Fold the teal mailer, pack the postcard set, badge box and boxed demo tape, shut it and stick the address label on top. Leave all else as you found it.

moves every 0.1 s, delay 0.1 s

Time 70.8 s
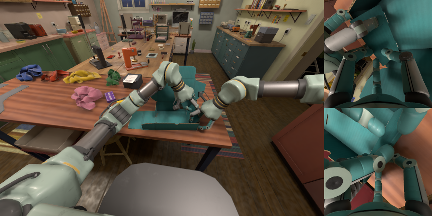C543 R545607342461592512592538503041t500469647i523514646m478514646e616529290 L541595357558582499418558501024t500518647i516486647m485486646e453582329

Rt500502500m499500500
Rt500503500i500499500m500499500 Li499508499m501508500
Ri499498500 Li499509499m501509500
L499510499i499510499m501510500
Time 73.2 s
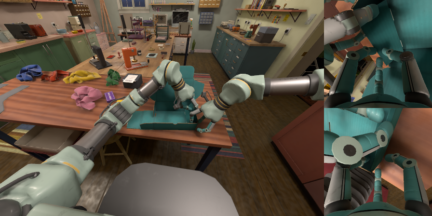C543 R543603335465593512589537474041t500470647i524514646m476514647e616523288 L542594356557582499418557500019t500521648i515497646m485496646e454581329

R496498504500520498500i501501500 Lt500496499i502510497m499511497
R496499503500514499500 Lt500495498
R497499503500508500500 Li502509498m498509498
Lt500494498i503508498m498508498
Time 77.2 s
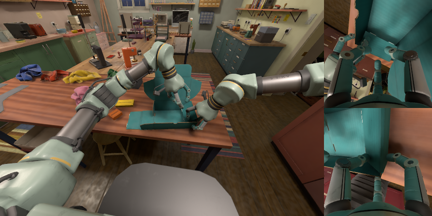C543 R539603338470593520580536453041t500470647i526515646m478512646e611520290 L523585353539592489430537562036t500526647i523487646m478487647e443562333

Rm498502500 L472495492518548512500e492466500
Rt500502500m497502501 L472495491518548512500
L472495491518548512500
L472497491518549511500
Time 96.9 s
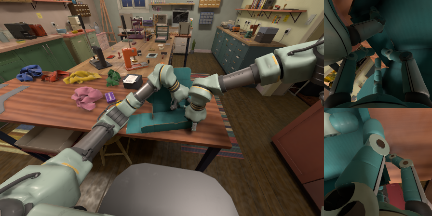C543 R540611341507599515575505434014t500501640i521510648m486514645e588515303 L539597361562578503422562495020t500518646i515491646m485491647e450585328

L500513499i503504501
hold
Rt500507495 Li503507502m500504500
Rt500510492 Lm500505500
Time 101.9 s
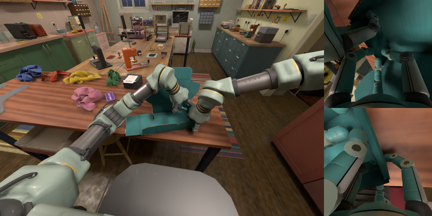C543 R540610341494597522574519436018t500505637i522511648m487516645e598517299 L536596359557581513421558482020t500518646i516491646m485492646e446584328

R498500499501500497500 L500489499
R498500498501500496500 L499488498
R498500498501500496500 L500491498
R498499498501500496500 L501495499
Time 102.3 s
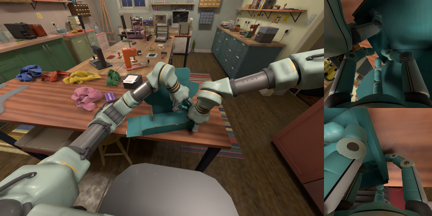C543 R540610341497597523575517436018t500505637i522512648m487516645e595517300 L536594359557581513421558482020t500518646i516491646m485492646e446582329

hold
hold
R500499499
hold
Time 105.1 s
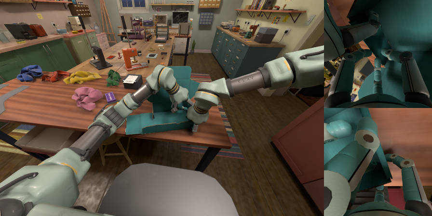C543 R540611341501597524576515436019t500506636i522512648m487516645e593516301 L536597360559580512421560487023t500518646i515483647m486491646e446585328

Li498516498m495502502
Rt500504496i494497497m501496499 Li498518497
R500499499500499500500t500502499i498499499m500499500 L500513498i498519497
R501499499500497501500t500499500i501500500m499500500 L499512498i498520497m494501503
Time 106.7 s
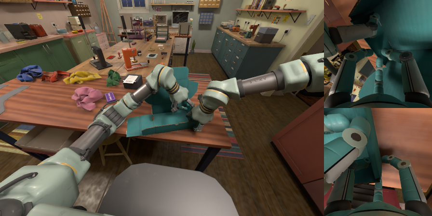C543 R543610341492597523584519449019t500483646i515509647m485510647e600517298 L536596360559580511421560486019t500518646i515487647m485496645e446585328

Rm502498499 Li501527493m492488505
Rm502498499 Li501527492m492487505
Li501528492m491486505
Rm503498499 Lm491485505
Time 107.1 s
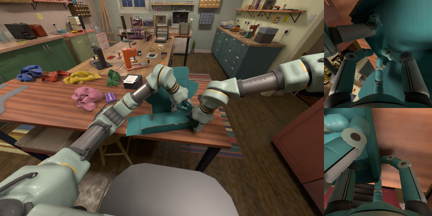C543 R543610341492597523584519449018t500484646i515508646m485509647e600517298 L536596360559580511421560486019t500518646i514487647m485496646e446585328

Li502529491m491484505
Rm504498499 Li502530491m491483505
L499509499m491483505
Rm504499498 Li503530492m491482505
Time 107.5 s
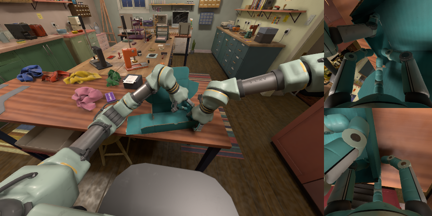C543 R543610341492597523584519449018t500484646i515508646m485508647e600517298 L536596360559580511421560485019t500518646i514488646m484495646e446585329

Rm504499498 Li502529492m492485504
R500499500 Li499492503m497494501
Ri499500500 Li499480507m501499500
Li500479506m503503499
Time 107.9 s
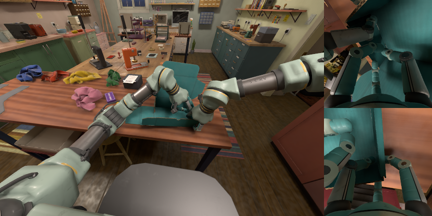C543 R543610340492597523584519449016t500484646i516509647m487507646e600517297 L536599359558581511420559486032t500518646i517514640m478476650e446585327

Rm501500500 Lm504506498
Rm500501500 Li500493501m504511498
Ri499499500m499501501 L499498499t500503501i502496501m502510498
Rm498501501 L491490498502505501500t500508500i506494500m496505498
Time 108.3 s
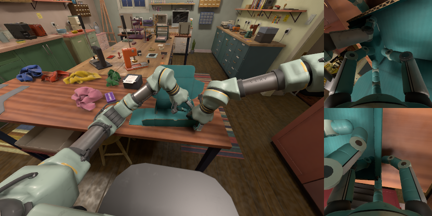C543 R543610340492597523584519449016t500484646i515509647m488508646e600517297 L536599359557581510420558486025t500518646i516493646m481482649e446585328

L481478496504513503500
L473474494508525507500i505497500
L472480493512536510500t500502500
Rt500501500 L473487494515543512500
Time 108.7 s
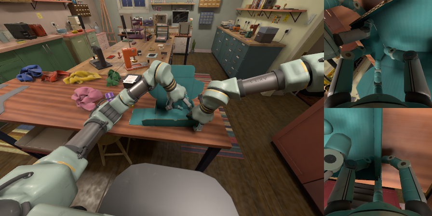C543 R543610340492597523584519449017t500484646i515509647m486509647e600517297 L530593358555583506417555501034t500525646i521488646m478487647e442579330

Ri498498499 L474490494516545512500
L474491495516546512500
L473493495515546512500
L472495498515546513500
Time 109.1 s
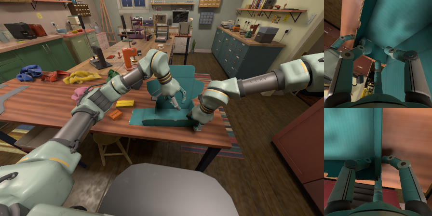C543 R543610340492597523584519449017t500484647i515509647m486509647e600517297 L520590356542591496426537555036t500526646i522487646m478487647e436564332

Rt500502499 L471498499516546513500
L470500500516546513500
L469503501516546512500e490476498
L469504502516546512500e488481497
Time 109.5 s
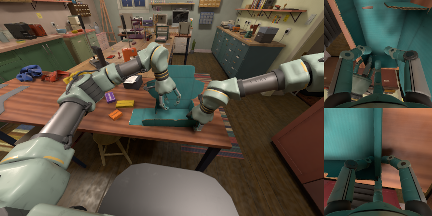C543 R543610340492597523584519449017t500484646i515509647m486509647e600517297 L509589356524597495466513593036t500526646i522487646m478487647e432551332

Ri498498499 L468505503516546512500
L468504502516546513500
L468504502516545513500
L477503501512534510500
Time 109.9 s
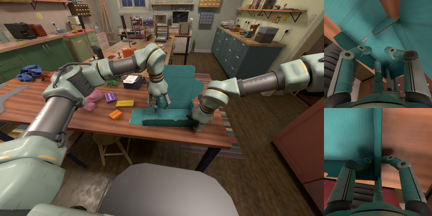C543 R543610340492597523584519449017t500484646i515509647m486509647e600517297 L497591357509599506524492597036t500526646i522487646m478487647e426543331

L487501500506519505500
hold
Rt500501499 L500499499
hold
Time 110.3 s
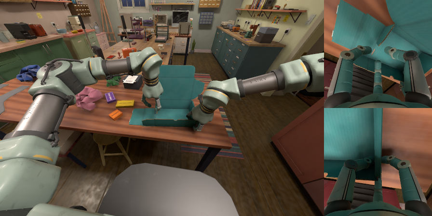C543 R543610340492597523584519449017t500484646i515509647m486509647e601517297 L491592358503599515553485583036t500526646i522487646m478487647e422540329

hold
Ri498498499
hold
Rt500501500 L501499499
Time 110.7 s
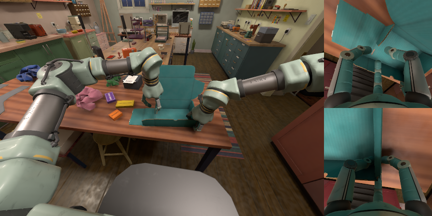C543 R543610340492597523584519449017t500484646i514509647m486509647e600517297 L491592358503599515553486584036t500526646i522487646m478487647e422540329

hold
hold
hold
R500498499499501500500 L499511506t500495500i496502500m504503500
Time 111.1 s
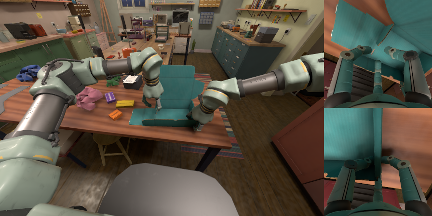C543 R543610340492597523584519449017t500484646i514509647m486509647e600517297 L491593358503599515553486584036t500526646i522487646m478487647e422540329

R500497499498503500500 L499522512
R500496499498504500500 L499531516t500495500i496502500m504503500
R499496499498504500500t500500501 L500530514501499500500t500495500i496502500m504502500
R499496499499504500500 L501529510501498500500t500495500i496502500m504502500
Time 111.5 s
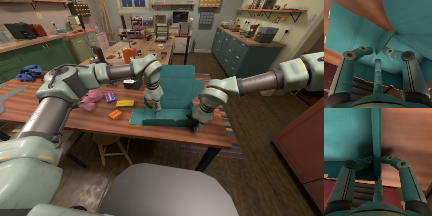C543 R543609340493598521582517446017t500484646i514508647m486509647e600517297 L491601363503599515553486584026t500521646i519489646m481490647e423544330

R499496499499504501500 L502526505501495499500t500495500i496502500m504502500
R500495499499504501500 L503518502500491499500t500495500i496502500m505503500
R500495499498504501500 L505509500500487498500t500495500i496502500m505503500
R500496499498504500500t500501499i498498498 L507502500500486498500t500495500i496502500m505503500
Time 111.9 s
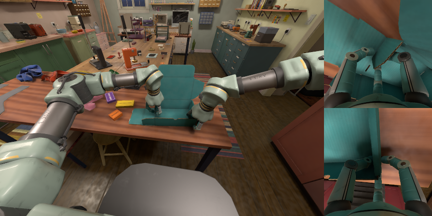C543 R543608340493598520579517441017t500483647i515508647m486509647e600517297 L492610365503599515546485588015t500514646i514492647m486492647e424551331

R500496499498504500500 L507500499500487498500t500495500i496503500m505503500
R500496499499504500500 L506499499500489498500t500495500i496503500m505503500
R500496499499504501500 L503499499500492498500t500495500i500500499m505503500
R500496499499504501500i498499500 L501499499t500494500m505503500
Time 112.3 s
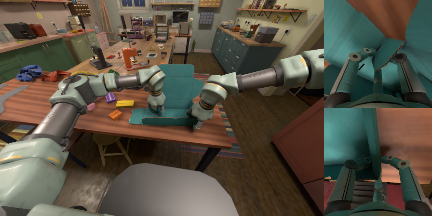C543 R543607340494598518576516437017t500483647i514507646m486509647e599516297 L494610365503599516531484594005t500509647i511494647m492495647e426553331

R500496499498504500500 L500499499t500491494i487508492m511507492
R500496499498504500500 L500501499t500482488i475515484m522513482
R500496499499504500500 L500503498t500476481i467519474m529518471
Ri498500499 L500505498t500476483i469517475m528517474
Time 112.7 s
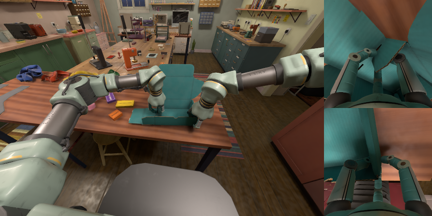C543 R543606340494599516572515433017t500483647i515508647m486509647e599516297 L495611365503599516529484594000t500506646i509495645m496497646e427553331

L500506498
R500498500 L499508498
R500498501 L499509498
R500499502
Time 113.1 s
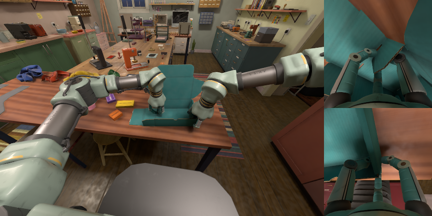C543 R543606341494599516571515432017t500483647i514509646m486509647e599516297 L495612365504599516529483594000t500506645i509495645m496497645e427554332

L499509499m527516475
L499509499
Ri499498500
Ri500498500
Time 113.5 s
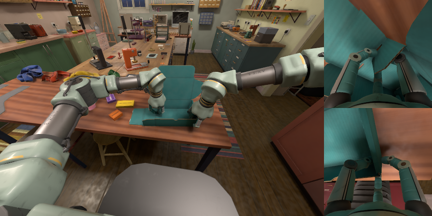C543 R543606342494599516571515432017t500483647i514509646m486509647e599516298 L495612366504599517529483594000t500506646i509496645m496497645e427555332

hold
hold
R499498502t500501500m504497500
R499498503i499499500
R499499503i499499499m501499499 Li470516476
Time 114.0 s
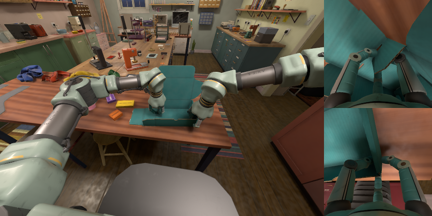C543 R543606342494599516571515432018t500483647i515509647m487508647e599516298 L495612366504599517529483594000t500506646i509496645m496497645e427555332

Rt500511495i486491492m511492493
R500499500t500520489i474484482m522485483
Rt500525485i467480474m530481475
R499499499t500517489m528485477
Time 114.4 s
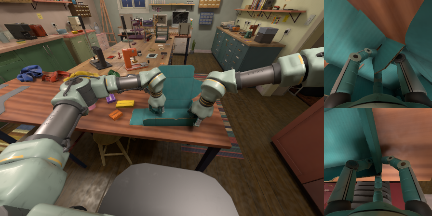C543 R543606343494599516571515431007t500491644i512508646m490505645e599517298 L495612366504599517529483594000t500506646i509496645m496497645e427555332

Rt500516490m527487479
hold
R498499500m526488479
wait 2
L498506499t500480486i473515479m524514479
Rt500515490i469483475m527489479 L498504499t500491493i485508490m511507490
L499502499t500505499i500499499m495497499
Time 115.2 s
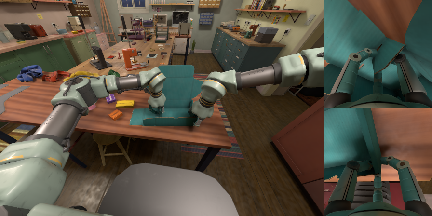C543 R543606342495599516571515432005t500492643i512507645m492504644e599517298 L495612366503599516529483594000t500507645i509496645m496498645e426555332

L499500499t500510501i506496502m490494502
L499499498t500510502i506495503
Rm528490479 L499497498t500509502i506494503m492494503
L499496498t500506502i506493503m492494504
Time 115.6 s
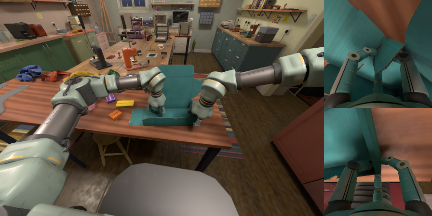C543 R543606342495599516571515432005t500492643i512507645m492504644e599516297 L495612365503599516529484594010t500516646i512496645m490495644e427554331

L499494498m492494504
Rt501515491i468483474m528491479 L499493499i505493503m493495503
L500493500t500501500i502497501m495496502
Lt500498499i498501499m499500500
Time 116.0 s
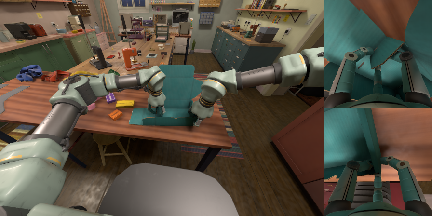C543 R543606342494599516571515432005t500492643i511507645m492504644e599516297 L495610365503599516529484594025t500520648i518489648m483489648e426553331

Lt500497499i497503499m503502499
hold
Lm503502499
Rt501514492i468483473m528491479
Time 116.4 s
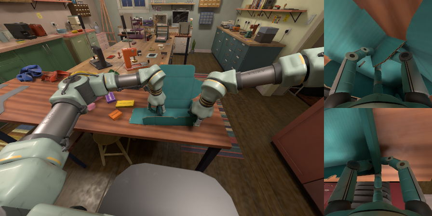C543 R543606342494599516571515432005t500492643i511507645m492505644e599516297 L495610365503599516529484594020t500518647i515491647m484491647e427553331

hold
L500498499t500495500i495503500m505503500
Rt501514491i468482472
Lt500495500i494504499m505503500
Lt500495500i494504499m505503499
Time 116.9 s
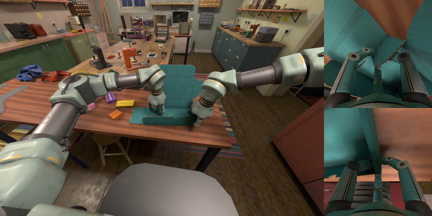C543 R543606342494599516571515432005t500491643i511507645m493505644e599516297 L495609365503599516529484594013t500514647i512492648m488493647e427552331

Lt500495500i498501499m505503499
Lt500494500m505503500
Lt500493499m504503500
Rt501513492i467483471m527492480 Lt500494496i491506495m506503496
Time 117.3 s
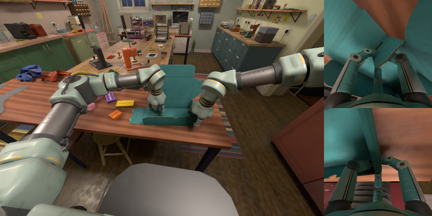C543 R543606342494599516571515432004t500491643i511507645m493505644e599516297 L495609365503599516529484594005t500510648i511493648m493496647e427552331

Lt500485490i479514486m517510486
Lt500477483i469519475m526516475
Lt500475483i468520472m528516474
Lt500476483
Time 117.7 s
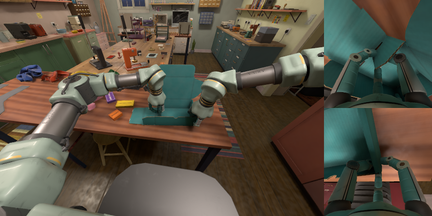C543 R543606342494599516571515432004t500491643i511507645m493505644e599516297 L495609365503599516529484594000t500507646i509494646m496497645e427552331

Li469519473m527516475
hold
Rt501513492i467483470
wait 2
Rt501513492i467483471m525491481
Rt501513492 L499500498
Rt501513492i467483470 L499503498
Rt501513492 L499506498
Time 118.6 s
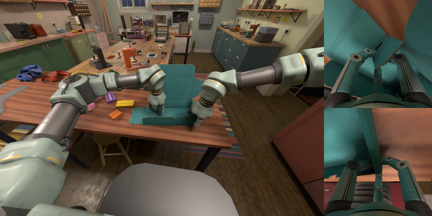C543 R543606342494599516571515432004t500491643i511507645m494506643e599516297 L495609365503599516529484594000t500507646i509494646m496497645e427552331

Rt501513492i466483470m524491482 L500507498
R500500499t501514492 L500510498
R500502499t502514492 L499512498t500477484
R500504499t502514492 L499512499
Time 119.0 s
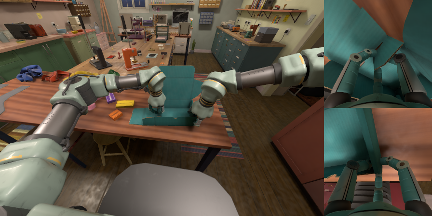C543 R543606342494599516571515432004t500490644i511506645m495506643e599516298 L495611365504599516529484594000t500506645i508494646m496497645e427554332

R500505499t502514492
R500506499t502514492i467483471 Li469518474
R500508499499500500500t502514492i467484471m523491483
R500509499t502514492i467484472e497504503
